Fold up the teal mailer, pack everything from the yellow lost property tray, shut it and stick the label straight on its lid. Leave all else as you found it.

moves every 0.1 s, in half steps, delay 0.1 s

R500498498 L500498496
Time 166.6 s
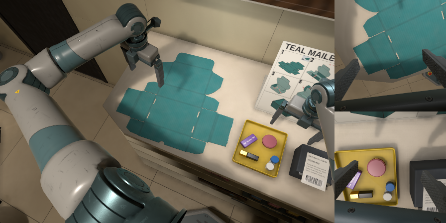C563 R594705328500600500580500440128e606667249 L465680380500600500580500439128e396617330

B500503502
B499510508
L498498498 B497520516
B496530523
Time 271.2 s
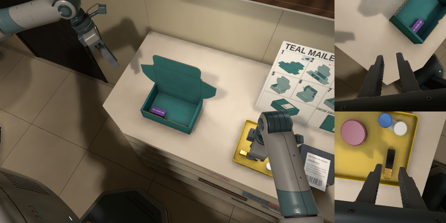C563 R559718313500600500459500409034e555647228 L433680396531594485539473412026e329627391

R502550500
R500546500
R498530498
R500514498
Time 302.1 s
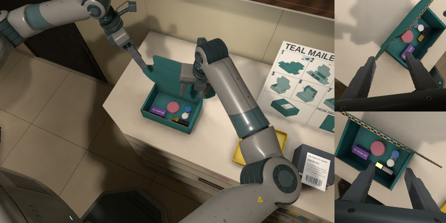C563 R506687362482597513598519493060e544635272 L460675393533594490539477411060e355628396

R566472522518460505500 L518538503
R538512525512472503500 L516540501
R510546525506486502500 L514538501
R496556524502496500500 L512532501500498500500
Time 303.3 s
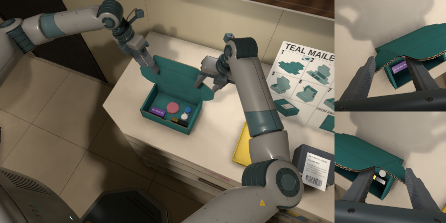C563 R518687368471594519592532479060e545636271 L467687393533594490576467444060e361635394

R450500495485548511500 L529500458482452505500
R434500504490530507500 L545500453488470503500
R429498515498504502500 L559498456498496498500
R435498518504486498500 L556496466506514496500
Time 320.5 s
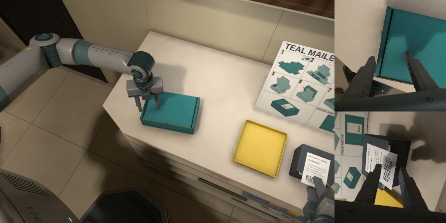C563 R606713284533564569473577442036e552624172 L462713363493600494599507511059e384646388

hold
R498498500500500500464
hold
hold
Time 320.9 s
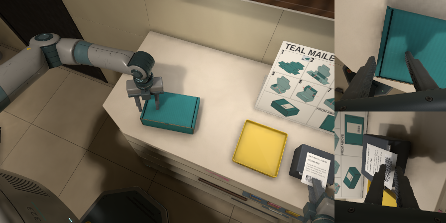C563 R605713283533565569472576442007e553624172 L462713363494600494599507511059e384646388

hold
hold
hold
hold
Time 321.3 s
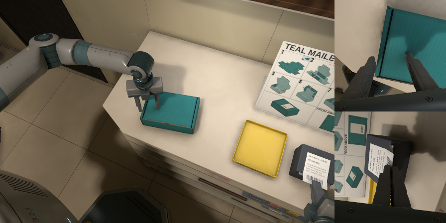C563 R605710283533563570474578443003e552623171 L462713363494600494599507511060e384646388

hold
R498512504 L498508498
R498494506 L500486500494496500500
R501472508 L502464504488488497500
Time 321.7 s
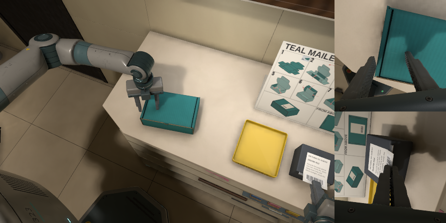C563 R605710283533563570474578443003e552623171 L462713363494600494599507511060e384646388

R501450510 L507460512477472488500
R498438506 L511468521469458480500
R496412504 L512482525462450475500
R489410493 L512488527460446473500
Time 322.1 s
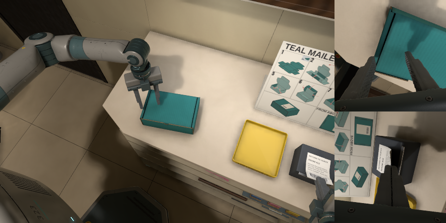C563 R607702285533564569473577442000e552619170 L464708365504598479596502528060e378646389

R480414467496500502500 L514490531460446473500e423530493
R470426442488500505500 L518490531460446473500e425530489
R456448415479500509500 L518488531462448473500
R441468406469498514500 L516490529466452474500
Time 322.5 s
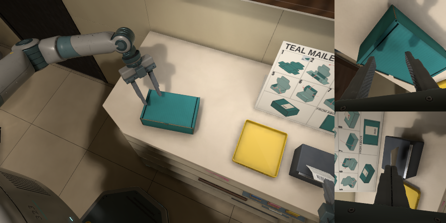C563 R603688279532568566471574439000e549613162 L467706370529588461581499558060e365651389

R422482443467496516500 L509492521479468483500
R404488499467494516500 L503496512489484491500
R402494563475492512500
R409496604480492507500
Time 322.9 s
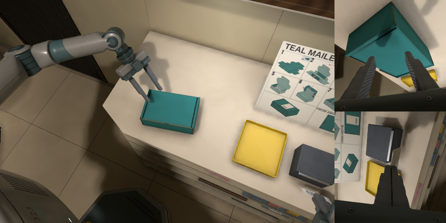C563 R591684270525580554467560427000e545609156 L469705373544579457570500572060e356655386

R412496626488490505500
R413496632490490503500e557534626
R413494630490490503500e551532637
R413492630490490503500e546528649
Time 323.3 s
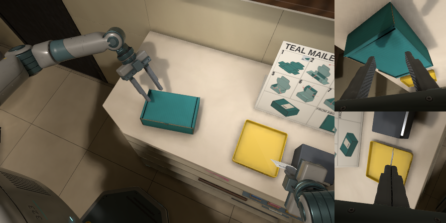C563 R577684290519586547469551420000e554615174 L470705374544579457569500572060e356655386

R413494630492492503500e538524652
R415494632492492503500
R415494632492492503500
R413494630492490503500
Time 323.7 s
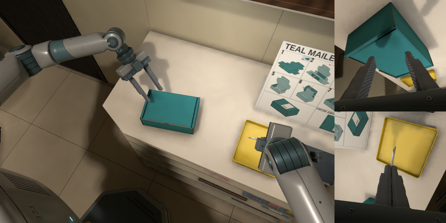C563 R560683316514589543473545415000e562619199 L469705374544579457569500572060e356656386

R406494627494492502500
R400496619496492502500e488512651
R389500608504494500500e481514634
R378502595512494497500e476522614
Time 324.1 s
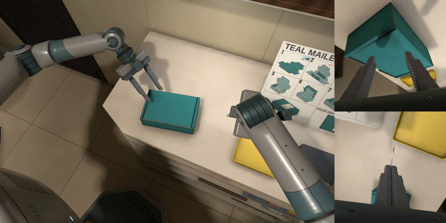C563 R546683336511591540476541412000e562622227 L469705374544579457569500572060e355656386

R365506575520496495500e474536592
R358508558526496494500e471550576
R351512542532498494500e466564566
R350512532536498492500e458580563
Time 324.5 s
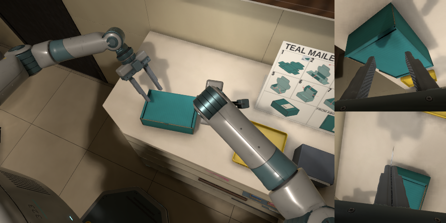C563 R521684352513586550480552417000e558627245 L469705374544579457569500572060e355655386

R346512529538498491500e438624560
R349510526538500491500e413666554
R367508523534500494500e400674539
R395506515528502494500e403650525
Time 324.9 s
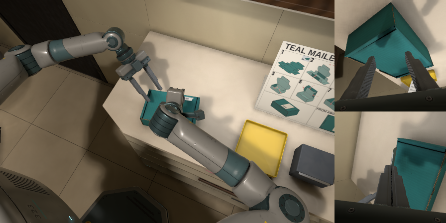C563 R494687358516572568484570430000e548646256 L469705374544579457569500572060e355655386

R436502508518500497500e435594510
R470500502
R494498498504500500500
hold
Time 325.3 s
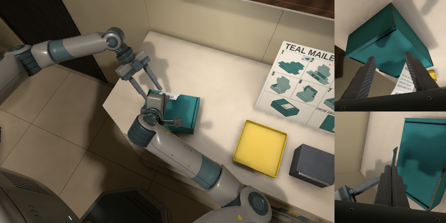C563 R483687360518565574485576437000e535666260 L469705374544579457569500572060e355655386

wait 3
L500498496
R502500496 L500498494
hold
hold
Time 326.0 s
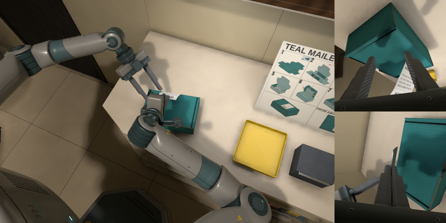C563 R483688360518564575485577438000e535666260 L469705374544579457569500572060e355655386

hold
R502516498e489522487 L500498498500500500460
R504532500e478540475 L500498498500500500460
R504542496e478544471 L502498498500500500465
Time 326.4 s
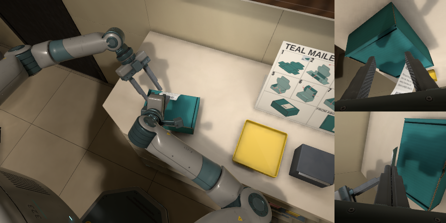C563 R483688360518564575485577438000e535667259 L469705374544579457569500572046e355655386

R501536492e486532475
R497536482e492522474
R496536476 L504498496
R494536472 L521500491
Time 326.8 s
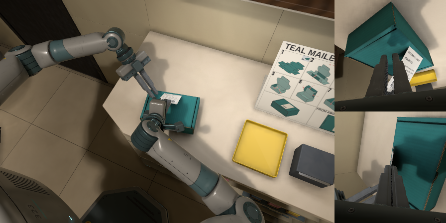C563 R483695359518564574485577437000e532674254 L469705374544579457569500572011e356656386

R494536472e486534465 L545506485
R494536476e475542462 L565508482
R497538480e475540464 L573510481
R499534484e484524473 L567512481
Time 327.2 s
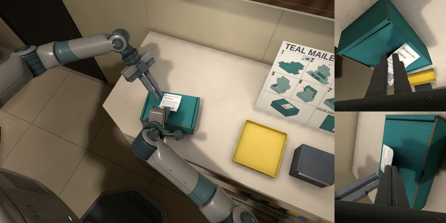C563 R482702355518564574485577437000e530679248 L475706372544579457570500572011e362657386

R497530488 L557518484
R497520492 L541522487
L526524492
L512524495
